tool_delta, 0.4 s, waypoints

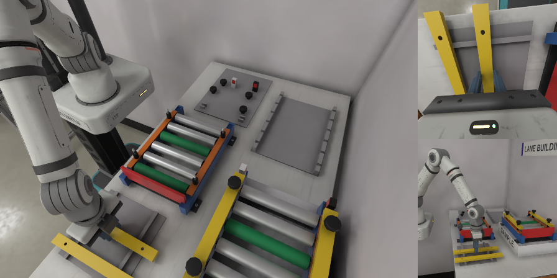R -269 610 199, 0 100 1, 45 -1 89, 25. Base. Camera 1501, -2 78 63, 100 3 0

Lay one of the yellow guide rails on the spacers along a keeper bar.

R502512442500500481475 B500500500
